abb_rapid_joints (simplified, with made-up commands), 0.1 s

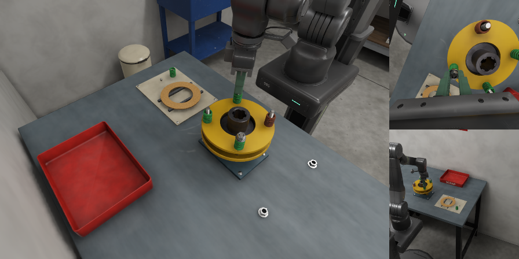R joints -10 20 103 0 57 -116, 439 1 173, 0 0 -100, 81 59 0, 16. Torso joints 493. Base. Camera 843 299 581, -41 -49 -77, -76 65 -1
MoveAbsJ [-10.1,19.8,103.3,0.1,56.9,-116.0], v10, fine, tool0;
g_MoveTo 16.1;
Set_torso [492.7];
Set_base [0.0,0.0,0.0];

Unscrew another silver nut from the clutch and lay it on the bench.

MoveAbsJ [-10.1,19.7,103.2,0.1,57.2,-137.5], v10, fine, tool0;
g_MoveTo 8.1;
